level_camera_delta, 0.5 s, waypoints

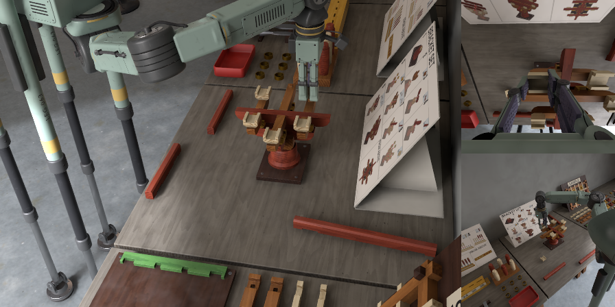R 126 750 1201, 0 100 0, -25 0 -97, 33. Base. Camera 939, -5 61 79, 100 8 0

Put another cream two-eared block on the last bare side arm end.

R500506500500501501467
